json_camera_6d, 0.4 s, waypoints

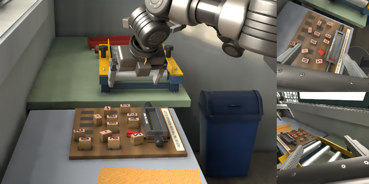R 69 -258 1616, -71 34 -62, -69 -51 51, 110. L -12 -30 1108, -18 56 81, 96 -7 25, 110. Base. Camera 512, 2 -94 -33
{"right": {"position": [0.069, -0.258, 1.616], "rotation": [0.142, -0.791, -0.595, -0.692, -0.509, 0.512], "gripper": 0.110}, "left": {"position": [-0.012, -0.030, 1.108], "rotation": [-0.196, -0.828, 0.525, 0.965, -0.067, 0.254], "gripper": 0.110}, "base": [0.000, 0.000, 0.000]}

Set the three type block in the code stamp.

{"right": {"position": [0.069, -0.258, 1.616], "rotation": [0.142, -0.791, -0.595, -0.692, -0.509, 0.512], "gripper": 0.110}, "left": {"position": [-0.014, -0.009, 1.154], "rotation": [-0.197, -0.831, 0.521, 0.964, -0.067, 0.256], "gripper": 0.072}, "base": [0.000, 0.000, -0.001]}
